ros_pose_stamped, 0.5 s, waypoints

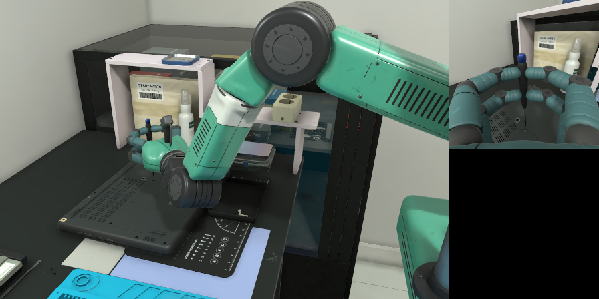R 289 697 921, 72 69 0, 69 -72 0, 5, tips 18 -11 130, 18 10 130, -18 10 129, -18 -11 130. Camera -444 314 1280, 87 24 -44, 27 -96 0
pose: {position: {x: 0.2885, y: 0.6966, z: 0.9211}, orientation: {x: -0.655, y: -0.262, z: -0.657, w: 0.265}}
gripper: {position: 0.0048}
thumb: {thumb_x: 0.0184, thumb_y: -0.0112, thumb_z: 0.1302}
index: {index_x: 0.0184, index_y: 0.0096, index_z: 0.1298}
middle: {middle_x: -0.0184, middle_y: 0.0101, middle_z: 0.1295}
ring: {ring_x: -0.0184, ring_y: -0.0114, ring_z: 0.1300}

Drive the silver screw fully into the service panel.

pose: {position: {x: 0.2838, y: 0.6994, z: 0.9217}, orientation: {x: -0.545, y: -0.451, z: -0.542, w: 0.453}}
gripper: {position: 0.0000}
thumb: {thumb_x: 0.0184, thumb_y: -0.0003, thumb_z: 0.1231}
index: {index_x: 0.0194, index_y: -0.0084, index_z: 0.1168}
middle: {middle_x: -0.0174, middle_y: -0.0089, middle_z: 0.1164}
ring: {ring_x: -0.0174, ring_y: 0.0095, ring_z: 0.1155}
